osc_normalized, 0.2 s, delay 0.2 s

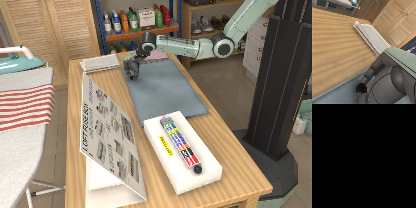R 580 -459 28, 1 -4 -100, 12 -99 4, 9, tips 20 38 148, 21 78 150, 8 52 83, -13 49 73. Base. Camera 1196 627 735, -46 -66 -59, -80 60 -5

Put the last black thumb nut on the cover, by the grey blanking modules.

[0.028, 0.100, 0.111, 0.000, -0.001, 0.081, 1.00, 0.000, 0.000, 0.000, -0.004, 0.007, 0.001, 0.000, 0.003, -0.006, 0.000, 0.000, 0.000, 0.000, 0.000, 0.000]
